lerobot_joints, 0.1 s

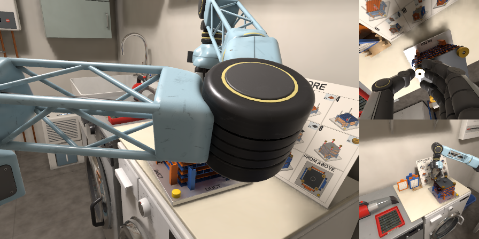R joints 60 93 111 105 -85 113 -173, 664 -136 192, -6 0 -100, -78 -63 5, 21, tips 0 -21 175, 30 14 176, 0 23 178, -30 14 176. Torso joints 528. Base. Camera 92 -519 402, 71 60 -36, 65 -76 3
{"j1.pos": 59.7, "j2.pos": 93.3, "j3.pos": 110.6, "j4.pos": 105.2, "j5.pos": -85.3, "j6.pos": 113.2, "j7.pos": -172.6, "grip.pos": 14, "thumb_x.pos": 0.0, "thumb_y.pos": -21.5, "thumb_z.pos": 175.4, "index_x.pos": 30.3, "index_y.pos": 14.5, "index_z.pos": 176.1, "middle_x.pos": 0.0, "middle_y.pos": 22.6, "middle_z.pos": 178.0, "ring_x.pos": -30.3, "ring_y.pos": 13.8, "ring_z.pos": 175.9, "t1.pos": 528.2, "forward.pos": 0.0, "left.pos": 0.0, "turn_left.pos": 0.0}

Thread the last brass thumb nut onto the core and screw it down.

{"j1.pos": 59.6, "j2.pos": 94.3, "j3.pos": 110.6, "j4.pos": 105.5, "j5.pos": -86.2, "j6.pos": 113.5, "j7.pos": -172.6, "grip.pos": 4, "thumb_x.pos": 0.0, "thumb_y.pos": -13.9, "thumb_z.pos": 173.1, "index_x.pos": 30.3, "index_y.pos": 14.4, "index_z.pos": 176.1, "middle_x.pos": 0.0, "middle_y.pos": 9.2, "middle_z.pos": 173.4, "ring_x.pos": -30.3, "ring_y.pos": 13.7, "ring_z.pos": 175.9, "t1.pos": 530.7, "forward.pos": 0.1, "left.pos": -0.1, "turn_left.pos": 0.0}
